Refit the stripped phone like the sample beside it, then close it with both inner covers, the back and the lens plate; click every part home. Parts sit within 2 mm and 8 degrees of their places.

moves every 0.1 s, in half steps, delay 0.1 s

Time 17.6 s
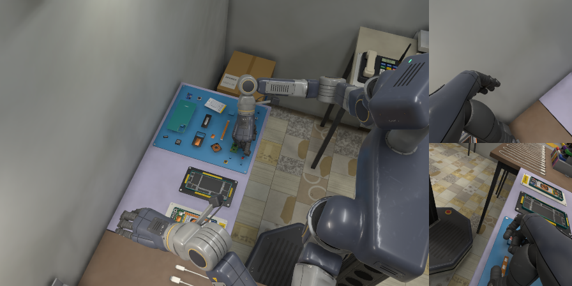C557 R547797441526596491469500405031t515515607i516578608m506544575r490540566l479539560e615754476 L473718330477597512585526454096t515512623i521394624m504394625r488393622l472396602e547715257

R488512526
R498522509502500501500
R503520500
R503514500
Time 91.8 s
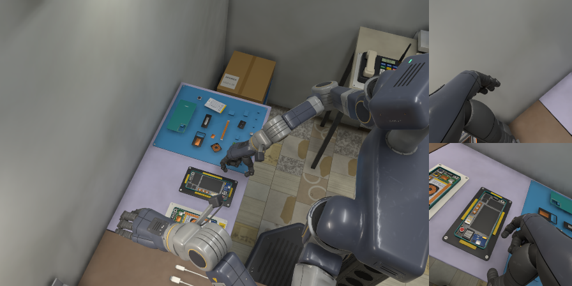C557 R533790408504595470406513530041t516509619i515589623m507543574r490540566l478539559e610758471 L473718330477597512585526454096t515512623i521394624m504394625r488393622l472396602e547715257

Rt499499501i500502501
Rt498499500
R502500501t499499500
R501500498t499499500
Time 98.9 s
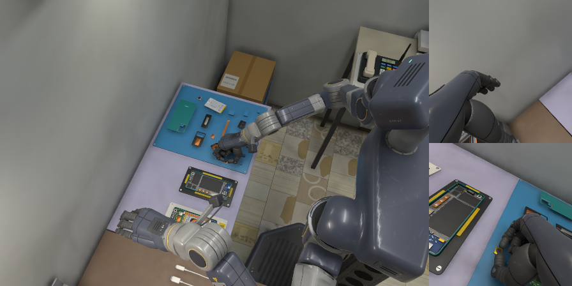C557 R524802427492596473404500527001t517535607i518559608m506543574r490540566l479539559e621757474 L473718330477597512585526454096t515512623i521394624m504394625r488393622l472396602e547715257

R502498501i501497498l501500497
R502492501t501504498i501496498m500500497r500500497
R503486500m500500497r500500497l501501498
R503480500m500500497l500500498
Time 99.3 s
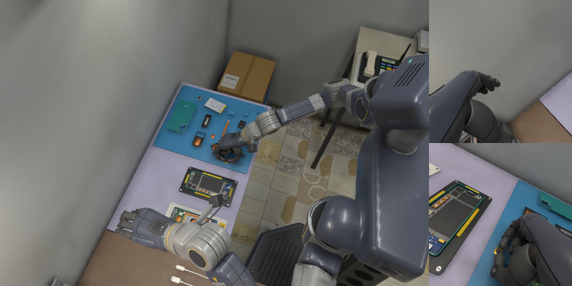C557 R524801427493596473404500527001t518534606i519558608m507543570r490540563l479539556e621757474 L473718330477597512585526454096t515512623i521394624m504394625r488393622l472396602e547715257

R502476501m500500497r500500497l500500498
R502480501m500500497r500500497l500500498
R503488500
R503494500m500501498r500501498l500501499
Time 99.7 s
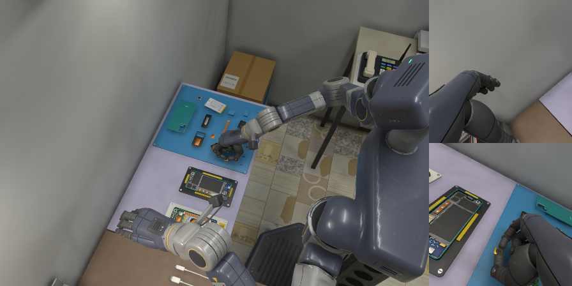C557 R524797427493596473404500527001t518534606i519558608m507543567r490540559l479540554e621756475 L473718330477597512585526454096t515512623i521394624m504394625r488393622l472396602e547715257

hold
hold
R488488489m500500499r499501499l500501499e476494502
R472480474e450494497
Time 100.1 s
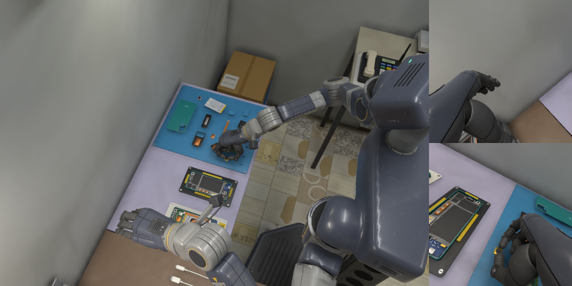C557 R524797427493596473404500527002t518534606i519558608m507544565r491541558l479540553e620755475 L473718330477597512585526454096t515512623i521394624m504394625r488393622l472396602e547715257

R455486457500502500500e430502483
R440496443500504500500e414504471
R431498432500506500500e403500463
R428498429e403494456
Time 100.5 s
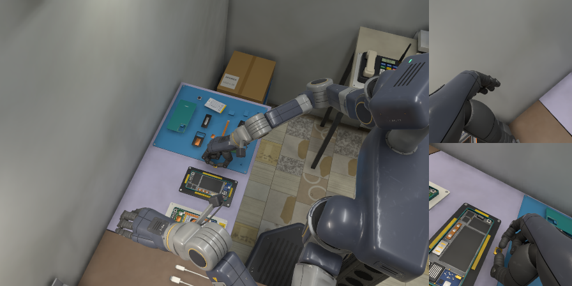C557 R514794418493596473404501528002t518534606i519558608m507544564r490542557l478541552e606755472 L473718330477597512585526454096t515512623i521394624m504394625r488393622l472396602e547715257

R436502435500504503500e416492455
R447506448500504503500
R463514465
R480522480499502502500
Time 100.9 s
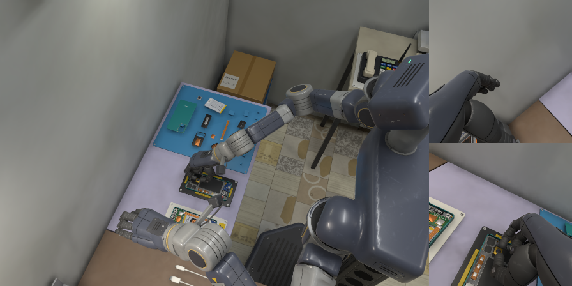C557 R498795403492596474405500532002t518534606i519558608m507544564r490542557l478541552e587753463 L473718330477597512585526454096t515512623i521394624m504394625r488393622l472396602e547715257

R493524490
R500516497
R503508502
R503502502
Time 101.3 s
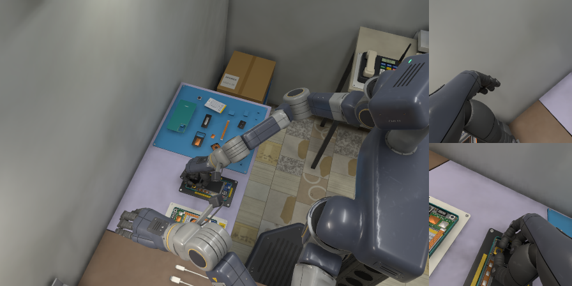C557 R496799401491596474405500532002t518534606i519558608m507544564r490542557l478541552e585755459 L473718330477597512585526454096t515512623i521394624m504394625r488393622l472396602e547715257

hold
hold
R502504501
R502508501
hold
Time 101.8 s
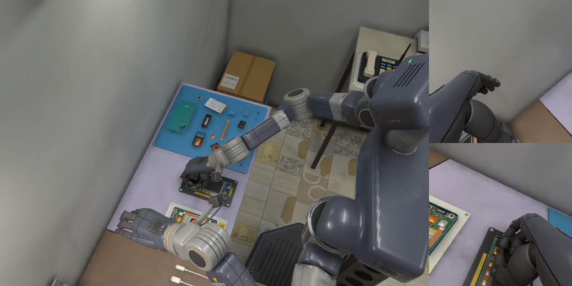C557 R496801401491596474405500532002t518534606i519558608m507544564r490542557l478541552e585755459 L473718330477597512585526454096t515512623i521394624m504394625r488393622l472396602e547715257

R504500501t500503499i500497499
Rt500501500i500499500
Rt500499500i500501500
Rt500498500i500502500
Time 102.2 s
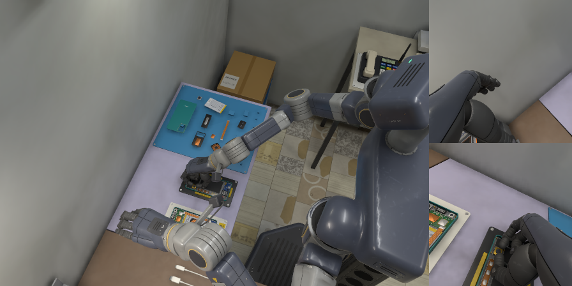C557 R496801401491596474405500532002t518534606i519558608m507544564r490542557l478541552e585755459 L473718330477597512585526454096t515512623i521394624m504394625r488393622l472396602e547715257

Rt500496500i500504500
Rt500498500
Rt500499500
hold
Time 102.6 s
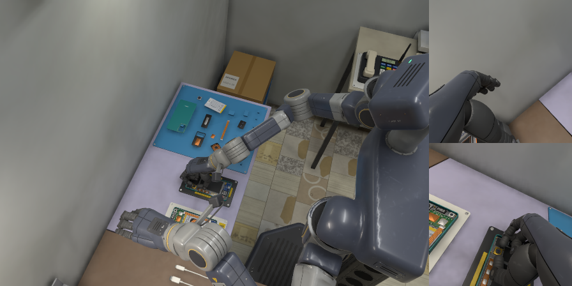C557 R496801401491596474405500532006t518531606i519561608m507544564r490542557l478541552e585755459 L473718330477597512585526454096t515512623i521394624m504394625r488393622l472396602e547715257

Ri499501500
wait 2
R502492501i500501500
R502484504500502500500t500498500i500502500
R502474517500506500500i500502500m500500503r500500502l500500502e497488510
R504466535500512500500m500500506r500500504e501488516
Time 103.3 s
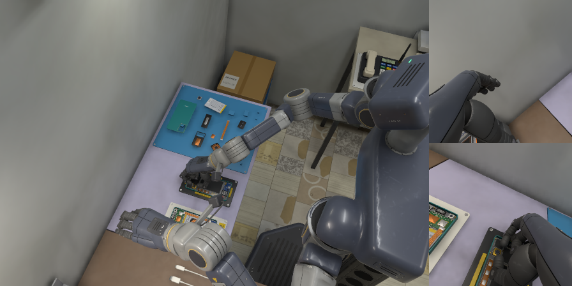C557 R496800401491596474405500533007t518531606i518563607m507544564r490542557l478541552e585755459 L473718330477597512585526454096t515512623i521394624m504394625r488393622l472396602e547715257

R504462558500524500500m500500506r500499503l501497503e511492518
R506464582500534500500m500500506r500497504l501498503e519496522
R506478602500540500500r500498504l500500503e526500522
R507492615500544500500m500500503l500501503e531504518
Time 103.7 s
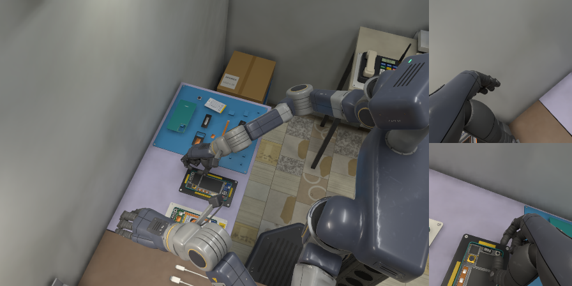C557 R496792414487596476413500549009t518530606i518564608m507544571r490540561l479539556e588753464 L473718330477597512585526454096t515512623i521394624m504394625r488393622l472396602e547715257

R506498619500546500500l500500502e528504516
R508500620500548500500r500501501e520504513
R506500619500548500500r500501501l500500501e514500511
R506498619503548500500r500501501l501500501e508496509
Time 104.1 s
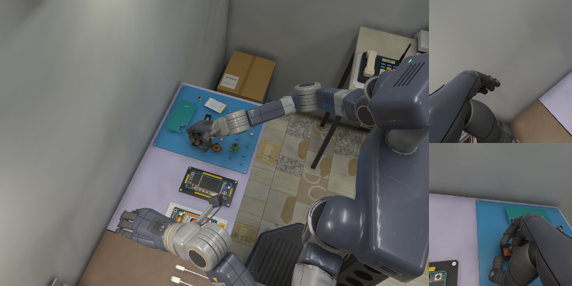C557 R497791440479596481435501576009t518529606i518564608m507544574r490539565l478540558e594754467 L473718330477597512585526454096t515512623i521394624m504394625r488393622l472396602e547715257

R506498619503546500500e502492507
R506500619500546500500r500500501e497488508
R506500619500548500500e490486507
R506500616502548501500e482482507
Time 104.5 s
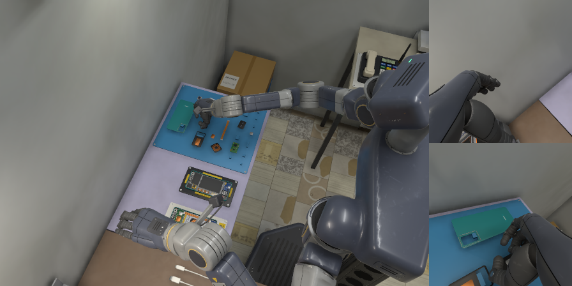C557 R497791464475596489462500593009t518529606i518564608m507544574r490540566l479540559e595753469 L473718330477597512585526454096t515512623i521394624m504394625r488393622l472396602e547715257

R504498608502544501500
R504502595500538500500
R505508571500528500500
R504512548502518501500
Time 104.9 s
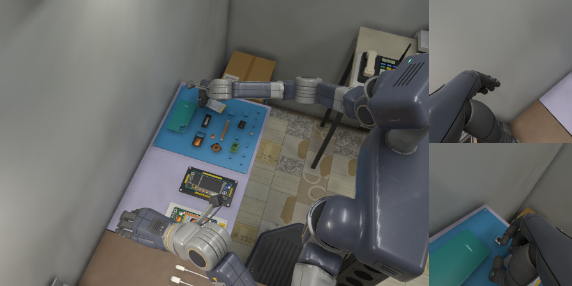C557 R498792492472596499500501600009t518529606i518564608m507544574r490540566l479540559e591749470 L473718330477597512585526454096t515512623i521394624m504394625r488393622l472396602e547715257

R503508522502510501500
hold
R503500500
hold
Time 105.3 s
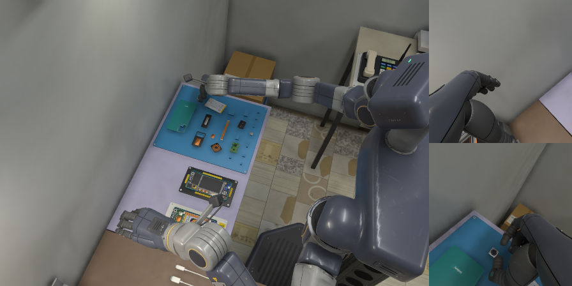C557 R498794498472596502509500600009t518529606i518564608m507544574r490540566l479540559e590748470 L473718330477597512585526454096t515512623i521394624m504394625r488393622l472396602e547715257

hold
hold
R500514507500508500500
R499530514500514500500
R500532510500510500500
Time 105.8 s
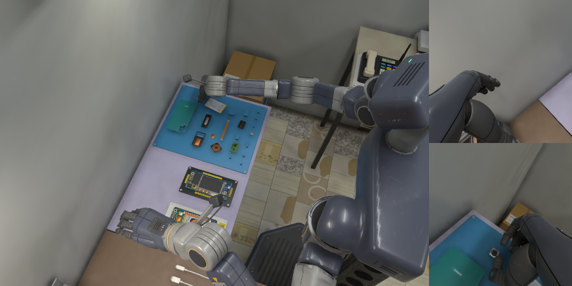C557 R498796500472596504513500599009t518529606i518564608m507544574r490540566l479540559e589748469 L473718330477597512585526454096t515512623i521394624m504394625r488393622l472396602e547715257

R500528503500504500500
R503520500
R504510501
hold
